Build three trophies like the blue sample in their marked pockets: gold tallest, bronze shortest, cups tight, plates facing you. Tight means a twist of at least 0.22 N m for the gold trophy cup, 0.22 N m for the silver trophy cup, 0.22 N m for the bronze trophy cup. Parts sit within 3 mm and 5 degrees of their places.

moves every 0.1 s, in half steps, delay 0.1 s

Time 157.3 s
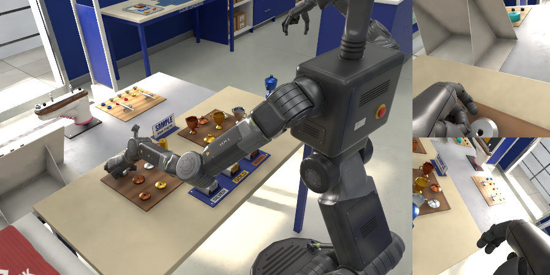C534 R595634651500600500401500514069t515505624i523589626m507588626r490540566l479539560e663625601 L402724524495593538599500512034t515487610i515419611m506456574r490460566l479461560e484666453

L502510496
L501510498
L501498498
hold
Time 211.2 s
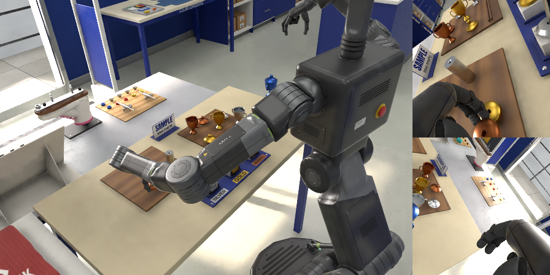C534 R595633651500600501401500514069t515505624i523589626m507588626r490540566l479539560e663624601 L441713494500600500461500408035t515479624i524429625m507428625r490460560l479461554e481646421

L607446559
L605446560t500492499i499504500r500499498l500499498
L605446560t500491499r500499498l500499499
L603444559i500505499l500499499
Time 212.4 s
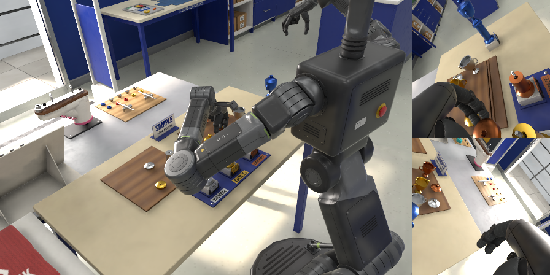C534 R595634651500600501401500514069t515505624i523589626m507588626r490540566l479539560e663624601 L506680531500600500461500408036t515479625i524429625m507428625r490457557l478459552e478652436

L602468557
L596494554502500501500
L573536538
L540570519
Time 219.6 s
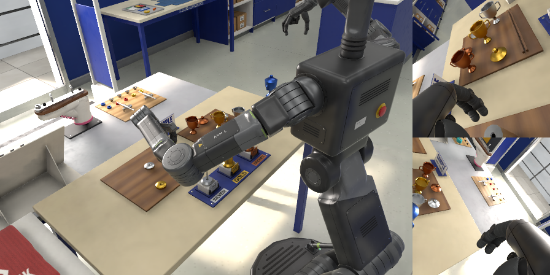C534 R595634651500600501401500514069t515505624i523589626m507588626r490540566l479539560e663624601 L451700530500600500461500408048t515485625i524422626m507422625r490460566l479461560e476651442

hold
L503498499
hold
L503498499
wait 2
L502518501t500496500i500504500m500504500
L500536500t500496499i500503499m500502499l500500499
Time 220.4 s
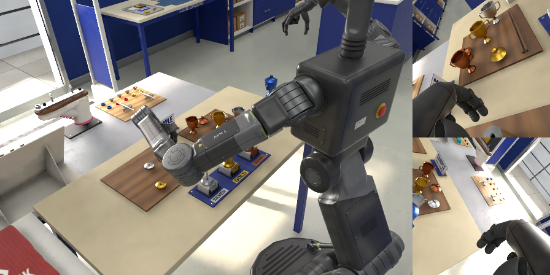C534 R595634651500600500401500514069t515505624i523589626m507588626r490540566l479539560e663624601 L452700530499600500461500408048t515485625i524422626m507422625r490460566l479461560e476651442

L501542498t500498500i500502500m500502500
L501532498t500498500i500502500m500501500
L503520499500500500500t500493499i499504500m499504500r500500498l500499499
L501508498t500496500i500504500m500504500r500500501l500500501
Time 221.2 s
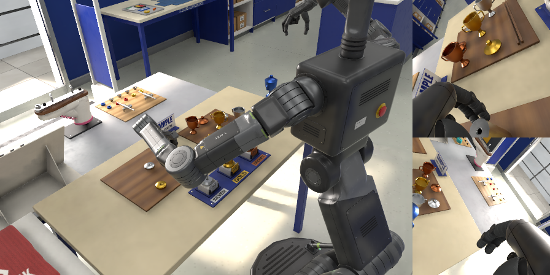C534 R595634651500600500401500514069t515505624i523589626m507588626r490540566l479539560e663624601 L452709530500600500461500408027t515475625i524433626m506432626r490460566l478461560e478654443

Lt501488496i499502498m500502497r500500497l501500497
L501500498t502482494i498505497m499504496
L501496498t501485495m499506497r500500497l501499497
L503476497t501485496i499510498m500509498r500500497l501499497
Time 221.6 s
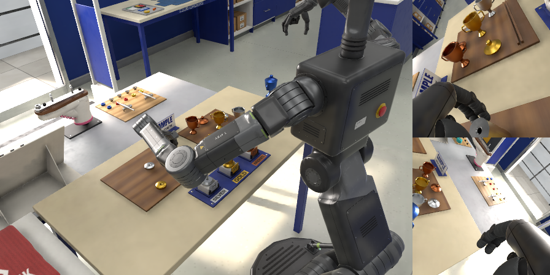C534 R595634651500600500401500514069t515505624i523589626m507588626r490540566l479539560e663624601 L452709530500600500461500408026t515472624i524432625m506432625r490460564l479461557e478654443

L507454494r500500497
L521432481r500500497l500500498
L539422465r500500497l500500498
L557426448
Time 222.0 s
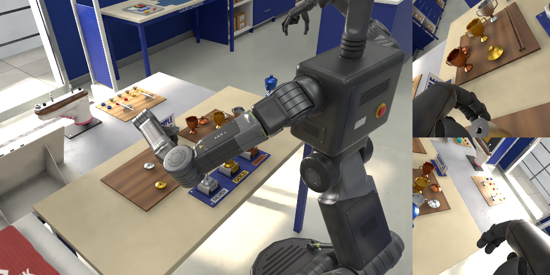C534 R595634651500600500401500514069t515505624i523589626m507588626r490540566l479539560e663624601 L453701529499600500461500408025t515473624i524433625m506433625r490460561l479460554e477651440

L568434438t501484496r500499497l500499498
L572438433
L572438433
L574440434
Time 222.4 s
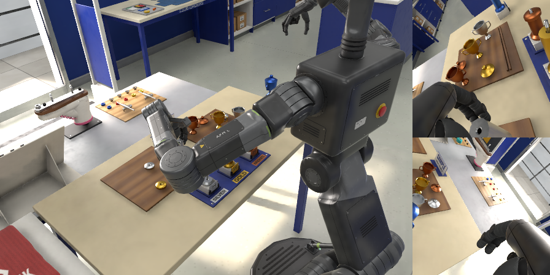C534 R595634651500600500401500514069t515505624i523589626m507588626r490540566l479539560e663624601 L466687517499600500461500408025t515473624i524433625m507433625r490459557l479459552e478639423

L576440435r499499499l500499499
L576440435e532330451
L569446440
L554466451r500498499
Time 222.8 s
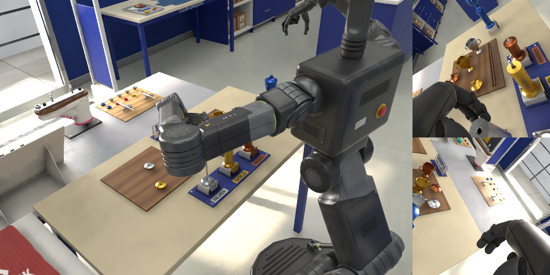C534 R595633651500600501401500514069t515505624i523589626m507588626r490540566l479539560e663624601 L481675504499600500461499408025t515473624i524433625m507433625r490458556l478458551e482609409

L534490467
L516502483
hold
L498500499498500499500
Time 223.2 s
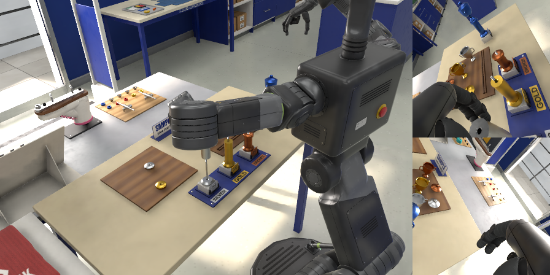C534 R595633651500600501401500514069t515505624i523589626m507588626r490540566l479539560e663624601 L490671496499600500461500408025t515473624i524433625m507433625r490457556l478458551e489593405

L497498501
hold
hold
hold
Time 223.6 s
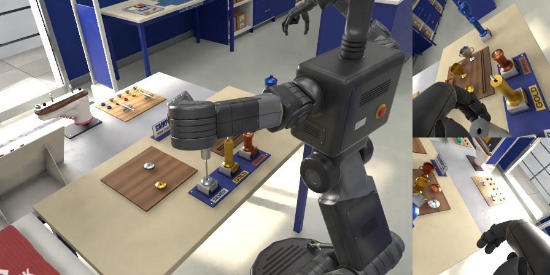C534 R595634651500600501401500514069t515505624i523589626m507588626r490540566l479539560e663624601 L490671496500600499461499408025t515473624i524433625m507433625r490457556l478458551e488594405

L499500497502500501500
L497504497504500500500
L499506497
L500510500
L502510501
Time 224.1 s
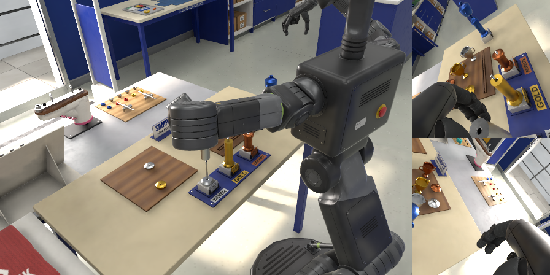C534 R595633651500600501401500514069t515505624i523589626m507588626r490540566l479539560e663624601 L489672496500600501461501408025t515473624i524433625m507433625r490457556l478458551e489594404

L500510500
L501508498
L501506498
hold
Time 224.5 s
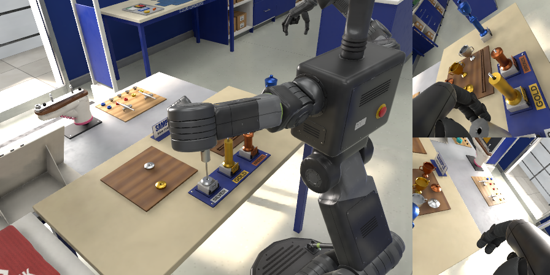C534 R595634651500600501401500514069t515505624i523589626m507588626r490540566l479539560e663624601 L489675496500600501461501408025t515473624i524433625m507433625r490457556l478458551e488595405

hold
hold
L500520500
L500544500
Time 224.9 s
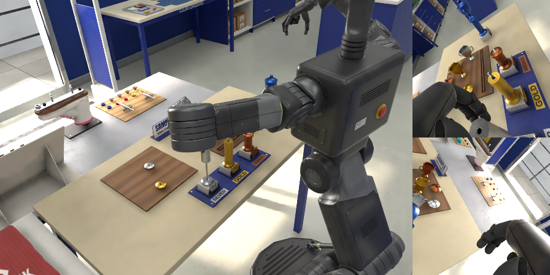C534 R595633651500600501401500514069t515505624i523589626m507588626r490540566l479539560e663624601 L489675496500600501461501408025t515473624i524433625m507433625r490457556l478458551e488595405

L500562500t502484496
L498564499
L500564500
L501560498
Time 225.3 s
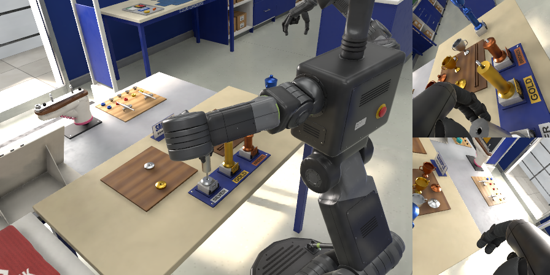C534 R595634651500600501401500514069t515505624i523589626m507588626r490540566l479539560e663624601 L489688496500600501461501408025t516473624i524433625m507433625r490457556l478458551e485602407

L501546498
L501530498t501487497i498507498m500506498
L500516500t500496499i499502499m500502499
Lt500501500i500499500m500499500
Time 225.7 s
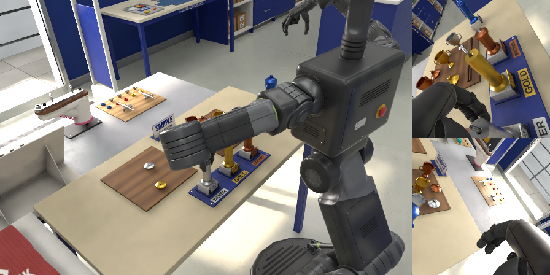C534 R595633651500600501401500514069t515505624i523589626m507588626r490540566l479539560e663624601 L489697496500600501461501408026t516474624i524433625m507433625r490457556l478458551e483609408

L502500501t500501500i501499500m500499500
Lt500502500i500498500m500498500
Lt500502500i500498500m500498500
Lt500505500i500494500m500494500r500501501l500501501
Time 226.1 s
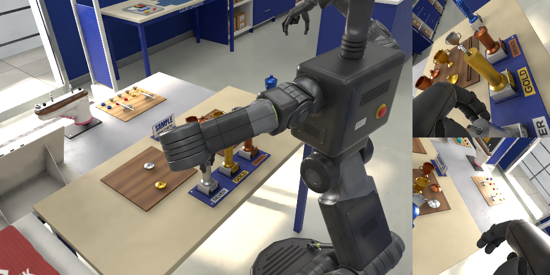C534 R595634651500600501401500514069t515505624i523589626m507588626r490540566l479539560e663624601 L489698496500600501461501408030t516476624i524431625m507431625r490457556l478458551e482610408

Lt500506500i500494500r500501502
Lt500504500r500502506l501502505
Lr500501504l501501503
L493494501t500503500i500497500m500497500r500503504l501501506
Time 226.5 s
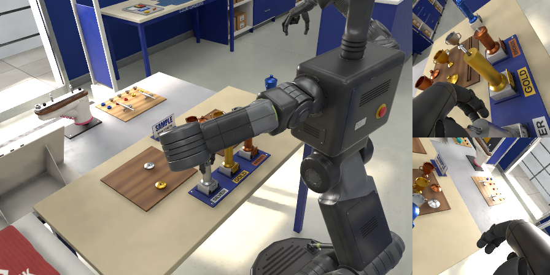C534 R595634651500600501401500514069t515505624i523589626m507588626r490540566l479539560e663624601 L489698496500600501461501408041t515481624i524425625m507425625r490459560l478460554e482610408

L480484511t500507500i500494500m500493500r500501505
L457486525l500501504
L428506541r500499503l500500502
L405524553l500500501
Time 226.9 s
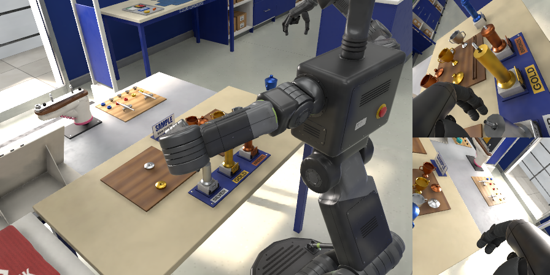C534 R595633651500600501401500514069t515505624i523589626m507588626r490540566l479539560e663624601 L483696500500600501461501408053t515487624i524420625m507419625r490460565l479461559e482612409

L396530560r500500501
L394530559497500501500
L396530560
L399528559
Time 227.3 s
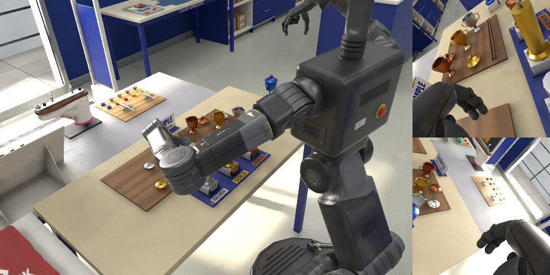C534 R595633651500600501401500514069t515505624i523589626m507588626r490540566l479539560e663624601 L462702512501600500461500408055t515488624i524419625m507418625r490460566l479461560e479636419

L397528558
L398528556
L405526555
L416526549
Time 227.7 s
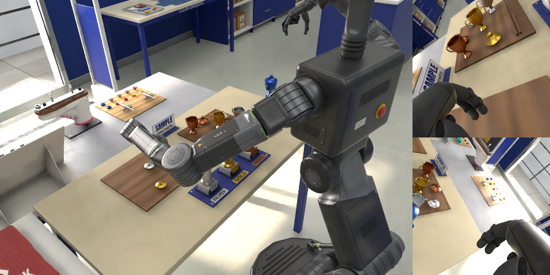C534 R595634651500600501401500514069t515505624i523589626m507588626r490540566l479539560e663624601 L441709524501600500461500408055t515488624i524419625m507418625r490460566l479461560e476650441

L438530534
L458530521
L479518508
hold
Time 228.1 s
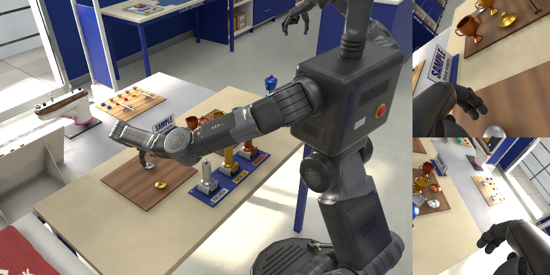C534 R595634651500600501401500514069t515505624i523589626m507588626r490540566l479539560e663624601 L429715532501600500461500408055t515488624i524419625m507418625r490460566l479461560e475651463

L498498495
hold
L499502497t500497500i499502500m500503500
L501514498t500495500r500500499
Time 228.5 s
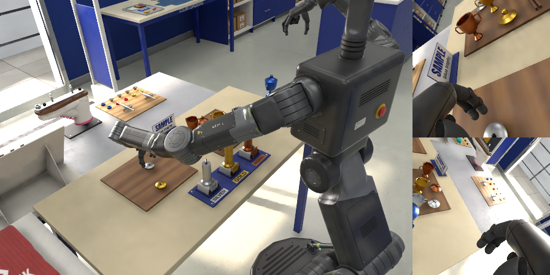C534 R595634651500600501401500514069t515505624i523589626m507588626r490540566l479539560e663624601 L429715531500600500461500408054t515488624i524419625m507418625r490460566l479461560e476651465

L500526500t500498500i500502500r499500500
L501530498t500496500i500502500m500502500r500500499
L501524498500500500500i500503500m500504500r500500501
L501514498t500496500i500505500m500505500
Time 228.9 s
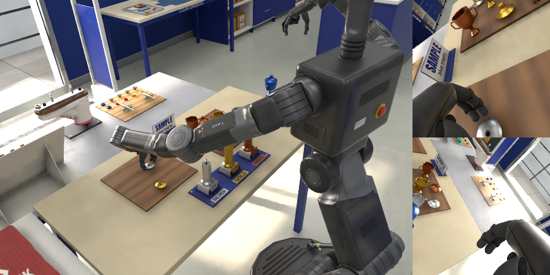C534 R595634651500600500401500514069t515505624i523589626m507588626r490540566l479539560e663624601 L428721531500600500461500408047t515484624i524422625m507422625r490460565l479461560e477652468

Lt499496500i500505500m500505500
L501500498t499496500i500505500m500505500
Lt500496500i500505500m500505500
Lt500496500i500505500m500505500
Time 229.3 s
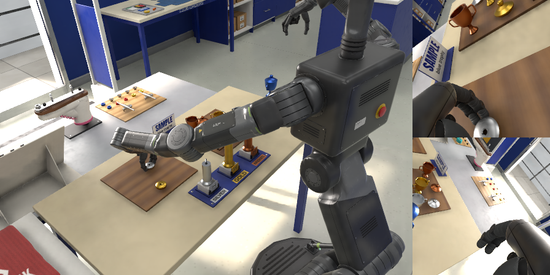C534 R595634651500600500401500514069t515505624i523589626m507588626r490540566l479539560e663624601 L428722531500600500461500408038t515480625i524427626m507428625r490460566l479461560e477652470

Lt500499500i500501500m500501500
Lt500494499i500502499m500502499r500500499l500500499
Lt501490498i499504499m500504498r500500497l500500497
Lt501489498l501500497
Lt501489498i499506499m500505499r500500497
L503496497r500500497l501499498
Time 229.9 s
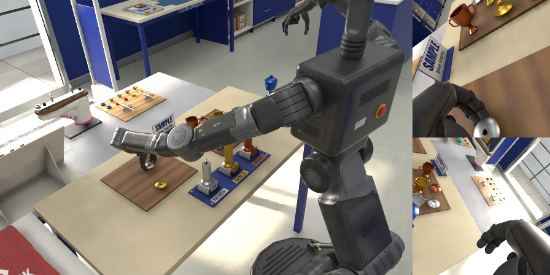C534 R595634651500600500401500514069t515505624i523589626m507588626r490540566l479539560e663624601 L428722531500600500461500408035t515479624i524428625m507430625r490460564l479461557e477652470

L512476492l501499498
L524456484r500500497l500500498e491496424
L545444471r500500497l500500498e492492397
L562448461
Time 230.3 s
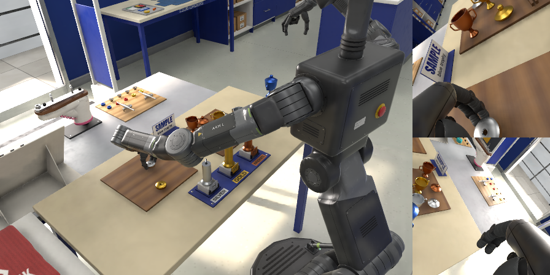C534 R595634652500600500401500514069t515505624i523589626m507588626r490540566l479539560e663624601 L430718530499600500461499408034t515478624i524428625m507430625r490460561l479460555e476653462

L573446457r500499497l500499498
L586440452
L594432449
L597430446r500499499l500499499
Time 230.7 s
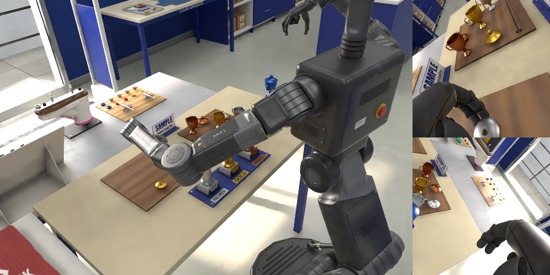C534 R595634651500600500401500514069t515505624i523589626m507588626r490540566l479539560e663624601 L445707521499600500461499408034t515478624i524428625m507430625r490459558l479459552e476648438

L595430445
L595432445
L595430445r499499499l500500499
L596430448
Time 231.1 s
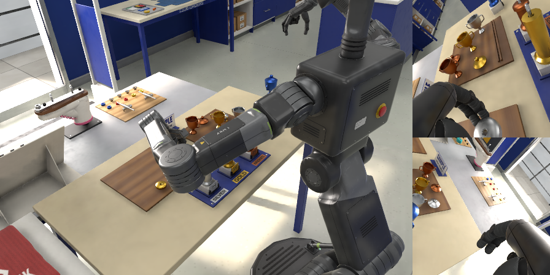C534 R595634651500600500401500514069t515505624i523589626m507588626r490540566l479539560e663624601 L465693510499600500461499408035t515478624i524428625m507430625r490459557l478458552e479632418

L591438450
L587450450e533374464
L569478462e528416481
L540512478e512468492
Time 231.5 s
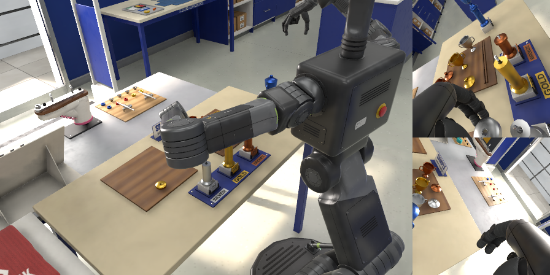C534 R595634651500600500401500514069t515505624i523589626m507588626r490540566l479539560e663624601 L484681499499600499461499408035t515478624i524428625m507430625r490458556l478458551e484605407

L515532489
L502520496501500498500
L498508499
hold
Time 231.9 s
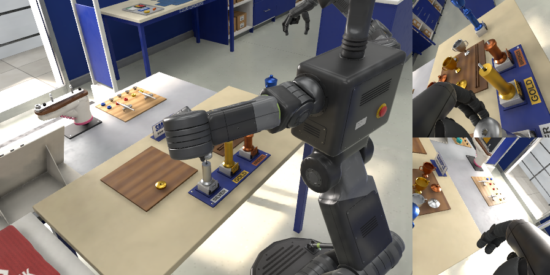C534 R595633651500600501401500514069t515505624i523589626m507588626r490540566l479539560e663624601 L489684496500600500461500408035t515478624i524428625m507430625r490458556l478458551e485601407

hold
hold
L500500500
L500502500
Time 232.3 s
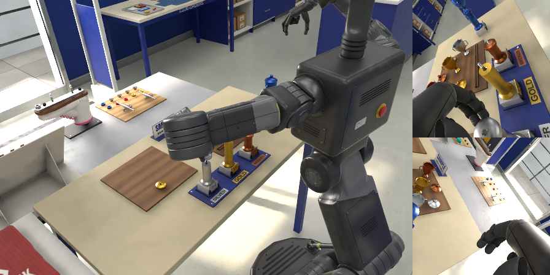C534 R595634651500600501401500514069t515505624i523589626m507588626r490540566l479539560e663624601 L489684496500600500461500408035t515478624i524428625m507430625r490458556l478458551e485601407

L500506500
L500510500
L500512500
L500510500
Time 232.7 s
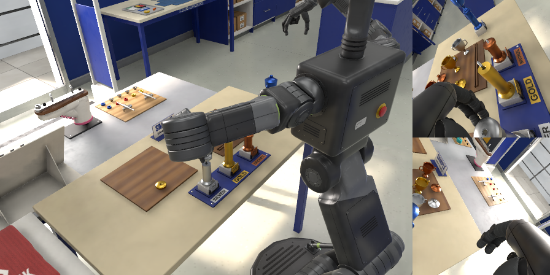C534 R595634651500600501401500514069t515505624i523589626m507588626r490540566l479539560e663624601 L489686496500600500461500408035t515478624i524428625m507430625r490458556l478458551e484602407

L501510498
L501510498
L501510498
L500510500
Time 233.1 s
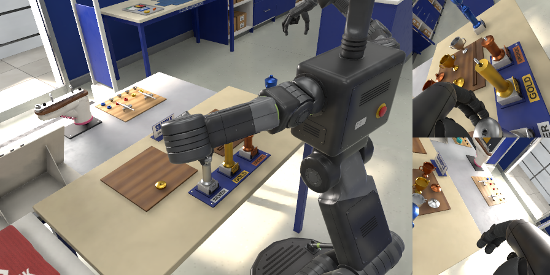C534 R595634651500600501401500514069t515505624i523589626m507588626r490540566l479539560e663624601 L489688496500600500461500408035t515479624i524429625m507430625r490458556l478458551e484604407

L500512500
L501512498
L501510498
L501508498
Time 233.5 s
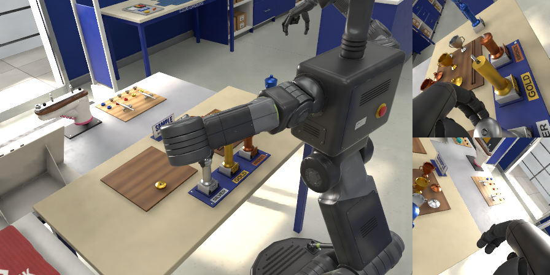C534 R595634651500600501401500514069t515505624i523589626m507588626r490540566l479539560e663624601 L489691496500600500461500408035t515478624i524429625m507430625r490458556l478458551e483606408

hold
L501498498
L500498500
hold
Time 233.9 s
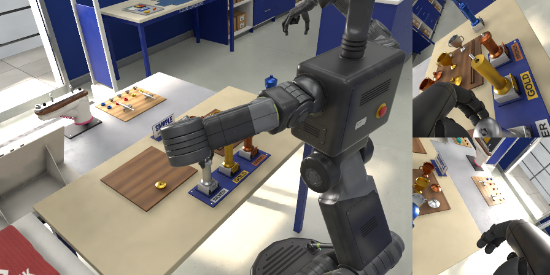C534 R595634651500600501401500514069t515505624i523589626m507588626r490540566l479539560e663624601 L489692496500600500461500408035t515478624i524428625m507430625r490458556l478458551e483606408

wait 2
Lt500490498i500505499m499505498r500499500
hold
Lt500496500i500502500m500502500
Lt501500500i499500500m501500500r500501500
Lt500501500i500499500m501499500
L501498498t500501500i500498500m500498500
Lt500502500i500497500m500497500
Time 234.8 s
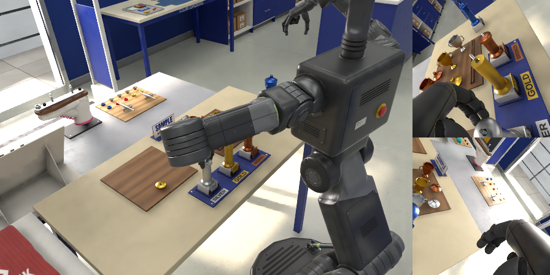C534 R595634651500600501401500514069t515505624i523589626m507588626r490540566l479539560e663624601 L489692496500600500461500408037t515480625i524427625m507429625r490458556l478458551e483606408

Lt500504500i500496500m500496500
Lt500505500i500495500m500493500r500500503l500501503
Lr500501503
Lr500501507l501502506
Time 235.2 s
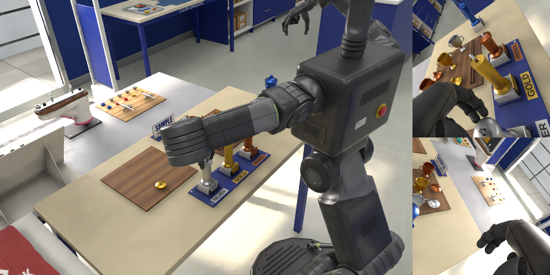C534 R595633651500600501401500514069t515505624i523589626m507588626r490540566l479539560e663624601 L489692496500600500461500408047t515484625i524422625m507423626r490459558l478459552e483606408

Li500499500l501501503
hold
Lr500500502l500500502
L500496500r500500502
L500494500t500501500i500499500r500500502
